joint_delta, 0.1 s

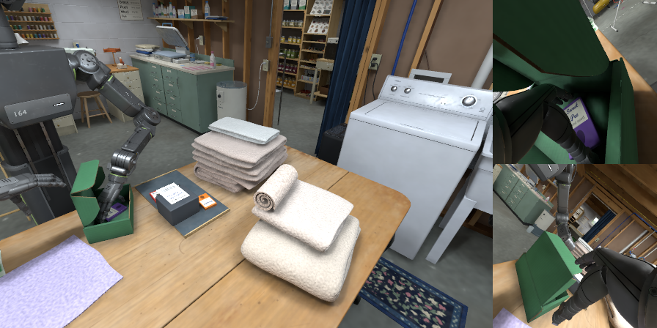R joints 64 73 -85 110 143 -49 -88, 402 -185 220, 0 42 -91, 0 91 42, 81, tips 12 -10 103, 18 88 104, 3 89 105, -10 90 102, -24 88 86. L joints 31 31 -71 101 56 -51 -28, 359 -5 17, -1 0 -100, -8 100 0, 81, tips 13 17 99, 17 -93 103, 3 -96 101, -11 -97 98, -23 -95 81. Torso joints 780. Base. Camera 1129 -384 654, -40 76 -51, 88 48 3

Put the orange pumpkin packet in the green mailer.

Rt500500500i500500500m500500500r500499500l500500500 L516520520539555482502500t500500500i500497497m500500500r500500500l500500500 B500500500
